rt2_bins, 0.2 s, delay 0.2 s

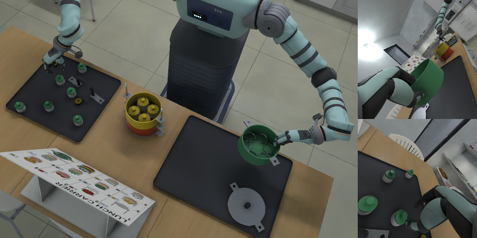R 554 -462 79, 0 0 -100, 73 -68 0, 17, tips 13 19 105, 13 60 106, 6 37 62. L 510 419 134, 28 -43 -86, -45 73 -51, 0, tips 14 -37 102, 18 -46 104, 4 -48 104. Base. Camera 1118 222 1125, -48 -13 -87, -40 91 8

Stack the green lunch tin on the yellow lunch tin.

0 128 128 128 128 128 128 200 128 128 128 128 128 128 128 128 128 128 94 141 128 130 141 255 128 128 128 128 129 127 128 129 127 128 128 128
